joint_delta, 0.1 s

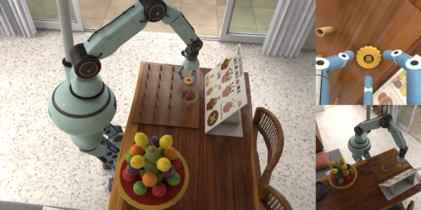R joints -5 47 92 -1 35 28, 529 47 818, 0 0 -100, 93 -38 0, 63, tips 0 -40 147, 35 20 147, -34 20 146. Torso joints 291. Base. Camera -29 -1016 1997, 21 60 -77, 95 -32 1

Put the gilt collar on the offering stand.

R500521495500483500501t500500500i500500499m500500500 B500500500
